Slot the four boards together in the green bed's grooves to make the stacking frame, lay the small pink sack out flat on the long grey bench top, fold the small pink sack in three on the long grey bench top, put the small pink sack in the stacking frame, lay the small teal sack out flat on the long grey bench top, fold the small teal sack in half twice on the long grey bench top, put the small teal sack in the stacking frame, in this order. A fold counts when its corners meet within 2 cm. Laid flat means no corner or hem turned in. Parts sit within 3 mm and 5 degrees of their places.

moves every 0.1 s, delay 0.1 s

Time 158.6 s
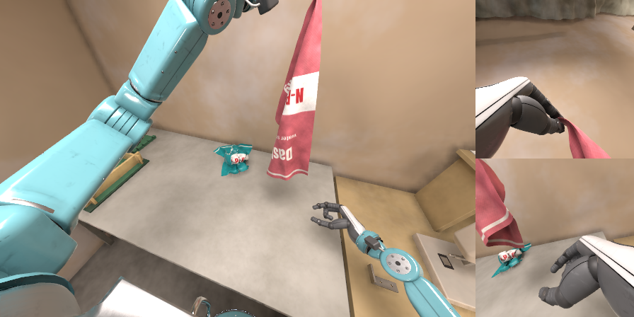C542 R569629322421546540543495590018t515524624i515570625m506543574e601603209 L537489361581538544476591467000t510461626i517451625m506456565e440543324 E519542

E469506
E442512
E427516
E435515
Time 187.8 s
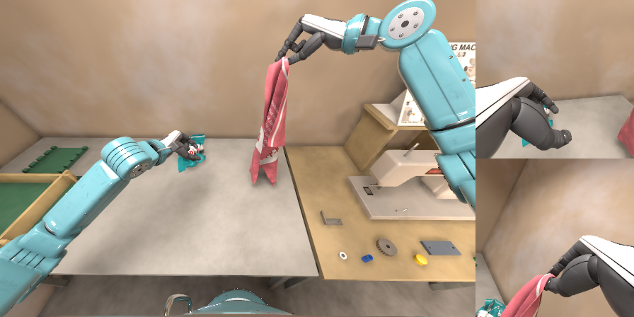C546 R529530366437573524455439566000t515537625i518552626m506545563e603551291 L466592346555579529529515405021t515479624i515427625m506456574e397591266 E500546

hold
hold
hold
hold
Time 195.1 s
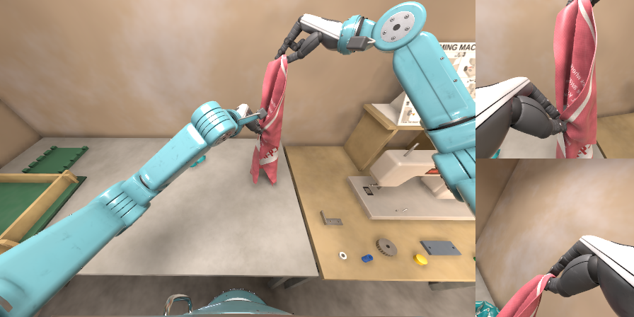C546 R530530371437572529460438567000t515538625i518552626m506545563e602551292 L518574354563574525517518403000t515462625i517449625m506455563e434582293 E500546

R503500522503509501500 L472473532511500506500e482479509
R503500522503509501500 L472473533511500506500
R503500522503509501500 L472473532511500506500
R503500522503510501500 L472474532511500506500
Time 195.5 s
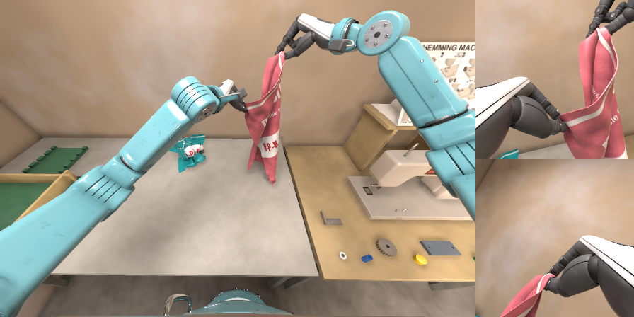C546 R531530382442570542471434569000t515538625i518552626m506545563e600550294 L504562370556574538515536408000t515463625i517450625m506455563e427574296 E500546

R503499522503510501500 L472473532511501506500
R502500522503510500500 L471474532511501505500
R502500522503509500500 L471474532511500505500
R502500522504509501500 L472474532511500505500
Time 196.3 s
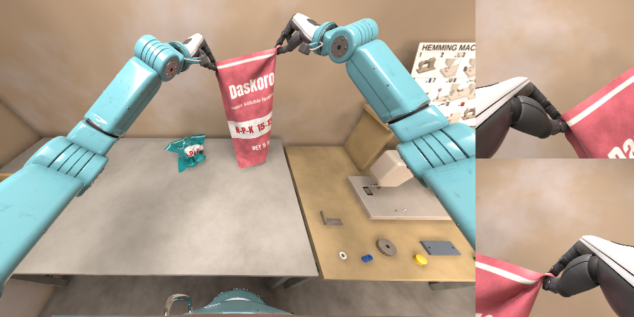C546 R534530402455564562492428568000t515538625i518552626m506545563e589550299 L480539399544567560505565424000t514463625i517450625m506455563e420557301 E500546

R502500516502507501500 L480481522508500504500t502483495i502513495
R502500512502506500500 L484486517506500503500
R501500508 L490490512504500502500
R501500505501502500500 L494494507503500501500t502483494i502514494
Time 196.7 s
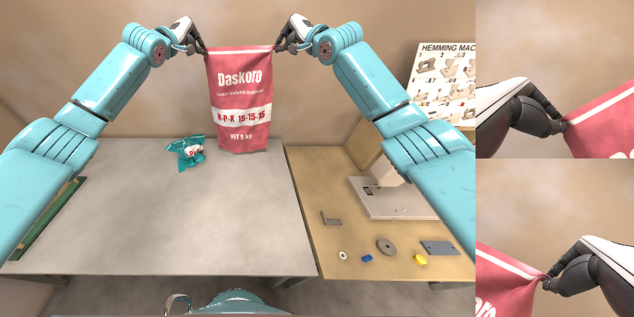C546 R535530408460562568499426567000t515538625i518552626m506545563e583550301 L472532408541562567500573431000t514463625i517450625m506455563e420549302 E500546

L497498503
hold
hold
hold
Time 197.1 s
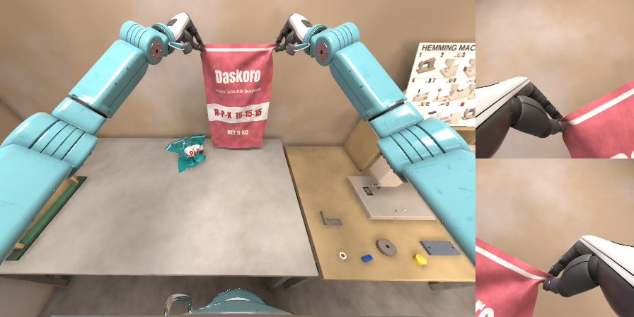C546 R535530410462561570500425566000t514538625i518552626m506545563e582550302 L470530411540561569499575434000t514462625i517449625m506455563e420547303 E500546

hold
hold
hold
hold
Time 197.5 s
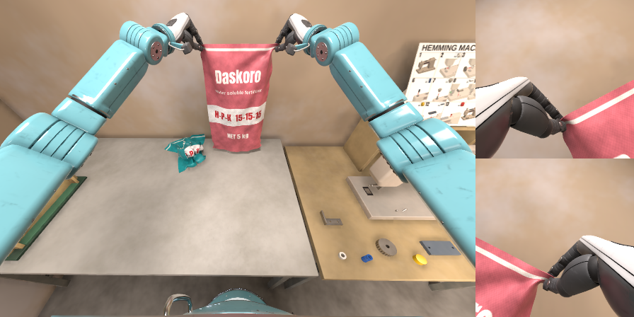C546 R535530410462561570500425566000t514538625i518552626m506545563e582550302 L469530411540561569499575434000t514462625i517449625m506455563e420547303 E500546

hold
hold
hold
hold
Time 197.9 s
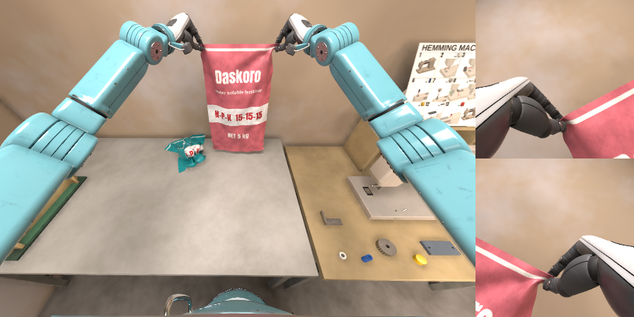C546 R535530410462561570500425566000t514538625i518552626m506545563e582550302 L470530411540561569499575434000t514462625i517449625m506455563e420547303 E500546

hold
hold
hold
hold
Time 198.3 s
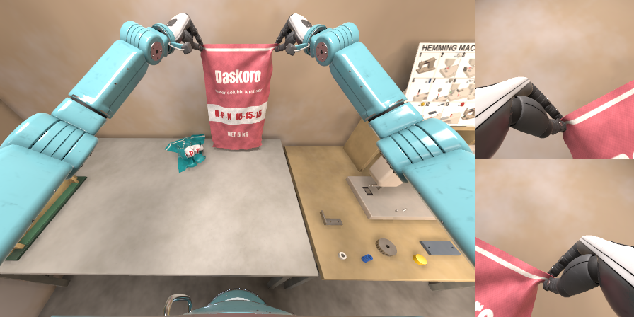C546 R535530410462561570500425566000t514538625i518552626m506545563e582550302 L470530411540561569499575434000t514462625i517449625m506455563e420547303 E500546

hold
hold
hold
hold
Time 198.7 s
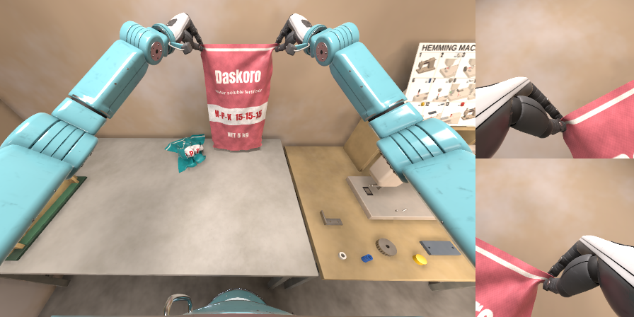C546 R535530410462561570500425566000t514538625i518552626m506545563e582550302 L470530411540561569499575434000t514462625i517449625m506455563e420547303 E500546

hold
hold
hold
hold
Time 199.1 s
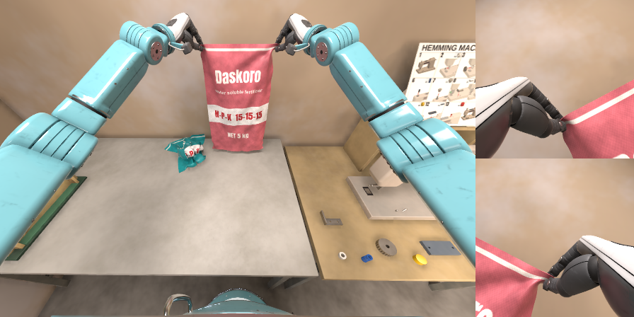C546 R535530410462561570500425566000t514538625i518552626m506545563e582550302 L470530411540561569499575434000t514462625i517449625m506455563e420547303 E500546

hold
hold
hold
hold
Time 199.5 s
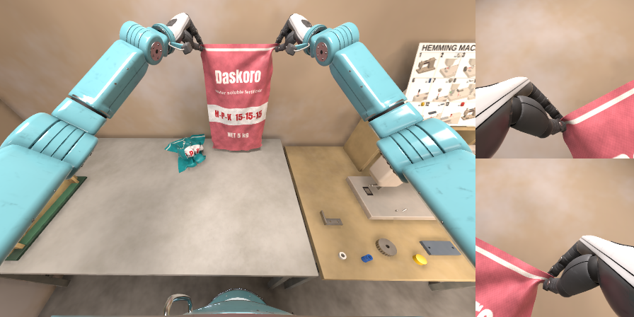C546 R535530410462561570500425566000t514538625i518552626m506545563e582550302 L470530411540561569499575434000t514462625i517449625m506455563e420547303 E500546

hold
hold
R501506494499500501500 L499506494499500500500
R501513486498499501500 L499513486498501499500
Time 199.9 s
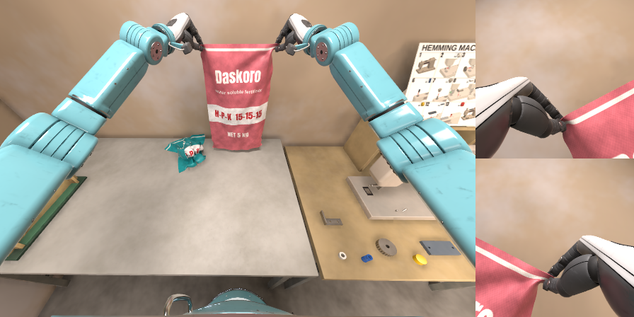C546 R535530410462561570500425566000t514538625i518552626m506545563e582550302 L470530411540561569499575434000t514462625i517449625m506455563e420547303 E500546

R501524475497498502500 L499524475497502498500
R500532467496497503500 L499532467496503497500
R501537463494497503500e527531480 L499537463494503497500
R501538462494498502500e525528478 L499538462494502498500
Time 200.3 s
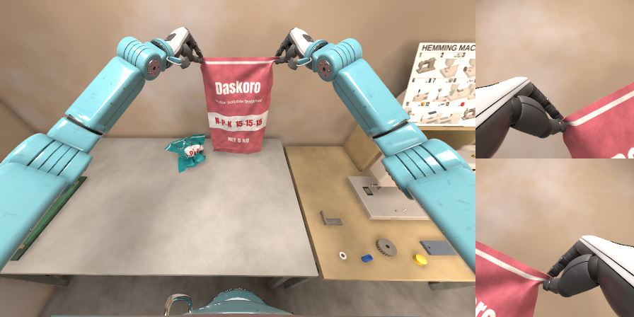C546 R535539401458562566501427569000t514538625i518552626m506545563e589560297 L469539401543562565500573431000t514462625i517449625m506455563e412558298 E500546

R500539462493499502500 L499538462493501499500
R500538462493499502500 L499538462493501499500
R500539462493498501500 L499539462493502498500
R500539462493498501500 L500540462493502498500e480521475
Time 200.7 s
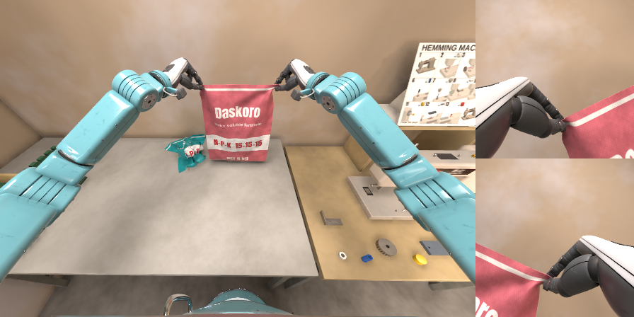C546 R535553386456566561502433574000t514538625i518552626m506545563e598572287 L469553387545566560500567426000t514462625i517449625m506455563e403570289 E500546

R500539462493499502500 L500539463493501499500e482519474
R500539462493499502500 L499540463493501499500e484518473
R500538463493499501500 L499538462493501498500
R500539463493499501500 L500539462493501498500
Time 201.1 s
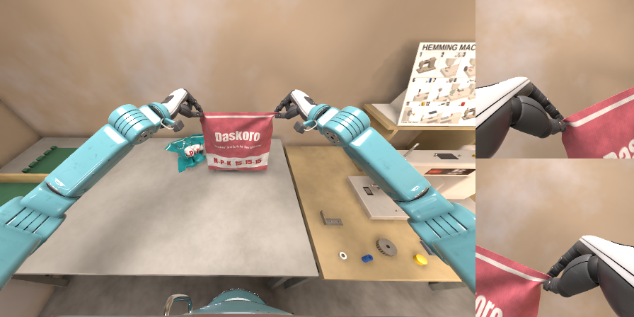C546 R535571368453571553502441581000t514538625i518552626m506545563e605581275 L469571369548571552500559419000t514462625i517449626m506455563e396579277 E500546

R500539463494499502500 L499539463493501499500
R500539463493499502500e513511468 L499539463493501499500
R500538462493498501500 L500539463494501499500
R500538462493498501500 L500539463494502499500
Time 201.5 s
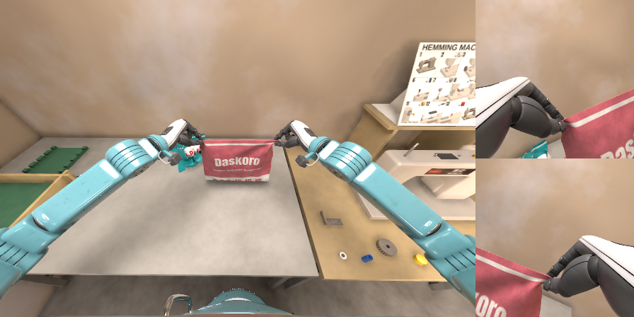C546 R535588352450574545503449586000t514538625i518552626m506545563e609588262 L469588352550574544501550414000t514461625i517449626m506455563e391586265 E500546

R500539463493499502500 L499539463493502498500
R500539463494499502500 L499538463493501498500
R500538463494499501500 L500538463493501499500e493505469
R500538463493499501500 L500539463493501499500e493503469
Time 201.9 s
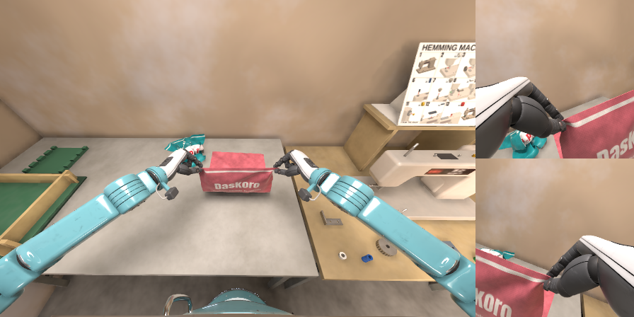C546 R534602338448577538502457590000t514538625i518552626m506545563e613592248 L468602338553576537500543410000t514461625i517449626m506455563e388590250 E500546

R500539463493499502500 L499539463493501499500e495503468
R500539463493499502500 L499539463493501499500e497503467
R500538463494499501500 L499538463494501499500e498502468
R501538463494499501500 L499538463494501498500
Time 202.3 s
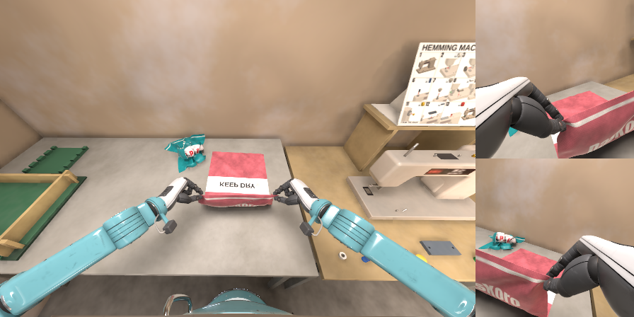C546 R534621319445579529502466594000t514538625i518552626m506545563e614594233 L468621320555579528500533406000t514461625i517448626m506455563e386592237 E500546

R500534467494499501500 L499535467494501499500
R500530471495499501500 L499530471495501499500
R500527474496500501500 L500526475496500499500
R500525476497500500500 L500525476497500500500
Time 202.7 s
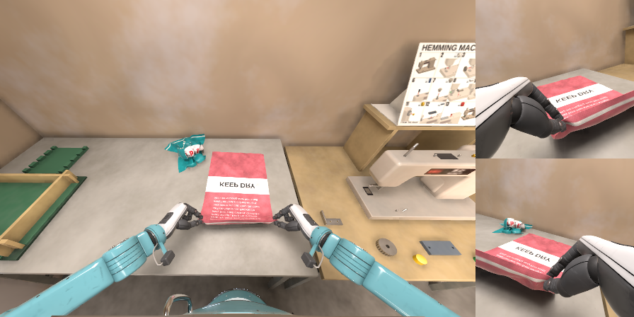C546 R534634306444580523501473596000t514538625i518552626m506545563e613594221 L468634307556580522499527404000t514461625i517448626m506455563e387593224 E500546

R501524477497500500500 L500524476497500500500
R500523477497500500500 L499523476497500500500
R500522477497500500500 L499522477497500500500
R500520478498500500500 L499520479
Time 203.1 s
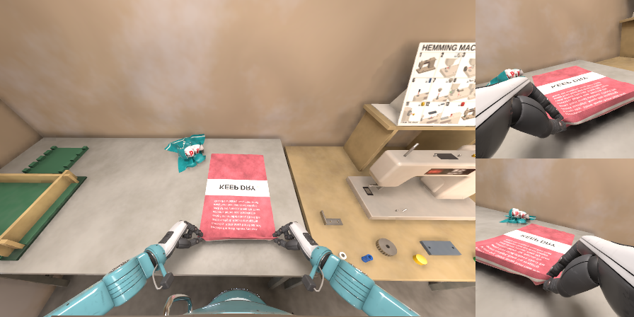C546 R534646295444581519501478598000t514538625i518552626m506545563e610595211 L468645295557580517499522402000t514461625i517448626m506455563e389594215 E500546

R501516480498500500500 L500516480498500500500
R500512482498500500500 L500512482498500500500
R500508487e499497493 L500508487
R500505492499500500500e501498497 L499506492499500500500
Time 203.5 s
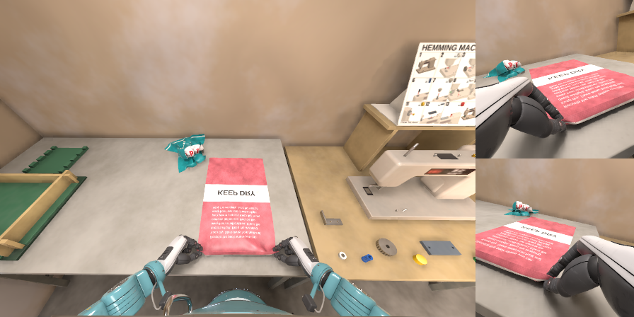C546 R534653286444581516501481598000t514538625i518552626m506545563e607594203 L468652287557581515499519402000t514461625i517448626m506455563e392594207 E500546

Re501499498 L500504496
R500503497 L500503498499500501500
hold
hold
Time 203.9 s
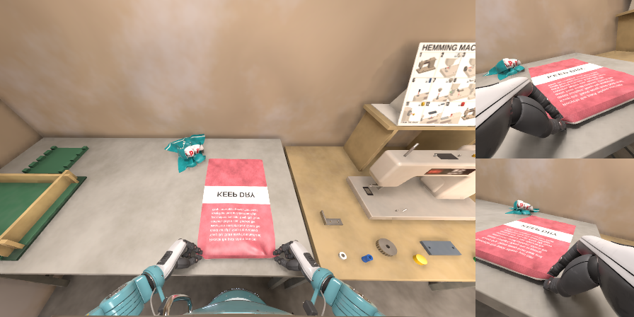C546 R534653284443581516501481598000t514539625i518552626m506545563e607594202 L468653285557581515499518402000t514461625i517448626m506455563e393593205 E500546

hold
Ri501486494 L499503498t502485495
R501503498t502507497i500493497m500499503 Lt501492497i501508497m500501502
R501503497t501495499i498506499m500498507 L500503497t501505499i499493500m500500506
R500503496t501486500i497516500m500499507 L500503496t501514499i499483500m500501510
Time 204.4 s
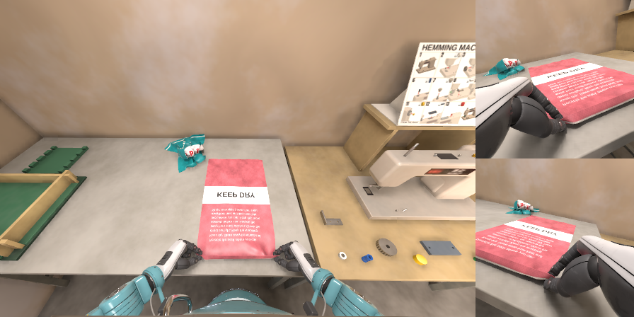C546 R534653283443581516501482598000t514539624i517553626m506545564e607593202 L468653284557581515499518402000t514461625i517448626m506456564e393593205 E500546

R500502496t501484500i498517499m500500506 L500503495t501516500i499481500
R500501496t499482501m500501504 L500501496t499518501i499485500
R500501496t498484501i499505500m500500502 L500501496t498516501i499495500m500500502
R500502496t497487501i500501500m500500502 L500502496t497514501
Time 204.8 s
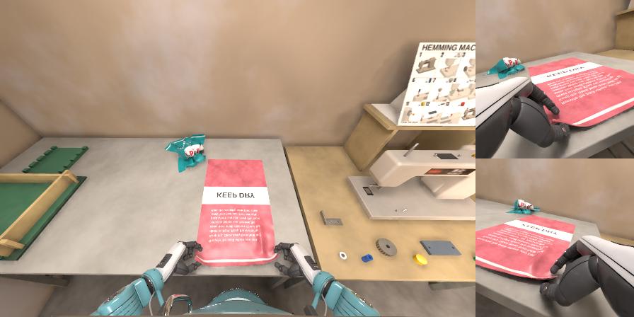C546 R534653282443581516501482598014t517528623i515570625m506544572e606593201 L468653283557581514499518402013t518471623i515429626m506456573e393593204 E500546

R500502496t497488501m500500502 L500502495t496512501m500500501
R500502495t496490501 L500502495t495511501
R500502495 L501502495t495510501
R500501496t495492501m500500501 L500501496t494509501
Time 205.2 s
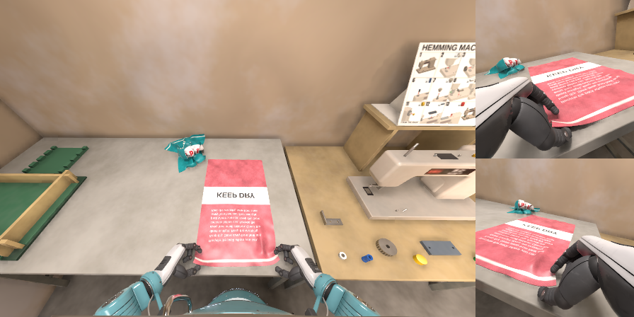C546 R534653280443581516501482598019t518523623i515570625m506544573e606592199 L468653281557581514499518402018t518476623i515430626m506456574e393592202 E500546

R502494497499500499500 L498495496499500500500
R505486498498500499500t494493501 L495487498
R507479501498500500500t498500501 L493479502498500500500t497503501
R508476506t501500500i499506500 L492475507t501499500i500496500e477484517
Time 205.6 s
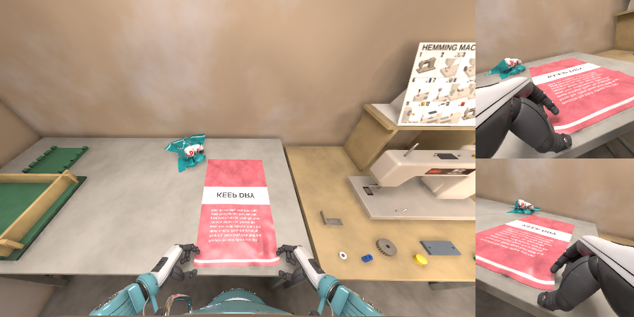C546 R536649279444582514501484599026t512516624i515570625m506544574e609590199 L466649280557581513499517401026t512484624i515430626m506456574e391590202 E500546

R509474518498500500500t503497500i500510500 L491473518498500500500t503503500i500490500e475485529
R510472530497500500500 L489472529497500500500t503503500e475486539
R513471538497500500500i500506500 L488471538497500500500t502503500
R515471542497500500500 L487471542497500500500
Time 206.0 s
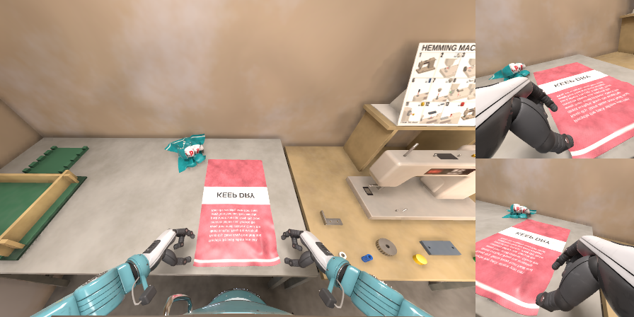C546 R540638288444582511501487599032t515514625i515579625m506544574e618585209 L462638289557582510499513401032t515486625i515421626m506456574e381584213 E500546

R518474544497500500500 L483473544497500500500
R521478545497500500500 L479478545497500500500
R525484545496500500500 L476485546496500500500
R527489544495500501500 L473490545495500500500
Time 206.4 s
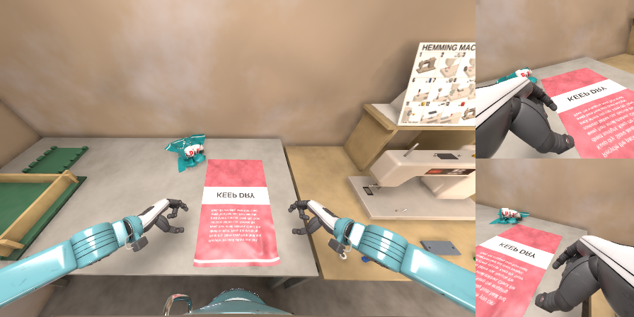C546 R547629304444583508501491600034t515513625i515580625m506544574e627577228 L456629305556582507499509400033t515487625i515420626m506456574e374576231 E500546

R529493543495500501500 L472492544495500500500
R528495541496500500500 L473493541496500499500
R521496531497500500500 L479495531497500499500
R513497519 L486497520498500500500
